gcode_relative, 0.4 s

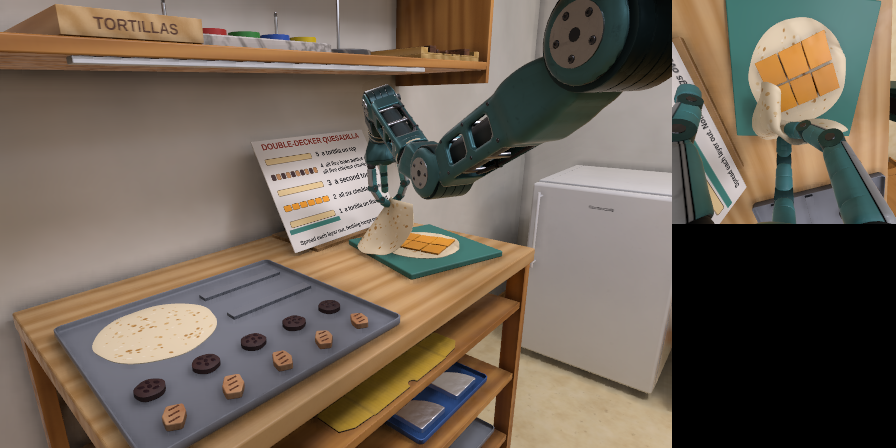R 549 -358 131, -12 -9 -99, -62 78 0, 65, tips 0 -102 144, 8 5 151, -9 5 152. Base. Camera 13 546 384, 59 -76 -28, -79 -61 -3

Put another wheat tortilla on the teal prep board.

G91 G1 X-42.7 Y-44.2 Z-13.9 A-6.6 B8.5 C-6.2 S50.1
